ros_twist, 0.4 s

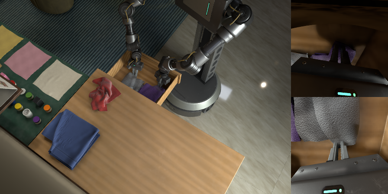R 490 -197 675, 23 11 -97, 42 -91 0, 10. L 423 6 675, 26 1 -97, -4 100 0, 9. Base. Camera 1151 719 2482, -29 -35 -89, -74 67 -3

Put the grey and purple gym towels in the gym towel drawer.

right_twist: {linear: {x: -0.015, y: 0.021, z: 0.001}, angular: {x: 0.00, y: 0.00, z: 0.00}}
right_gripper: {position: 0.010}
left_twist: {linear: {x: -0.002, y: -0.023, z: -0.001}, angular: {x: 0.00, y: 0.00, z: 0.00}}
left_gripper: {position: 0.009}
cmd_vel: {linear: {x: 0.000, y: 0.000}, angular: {z: 0.000}}
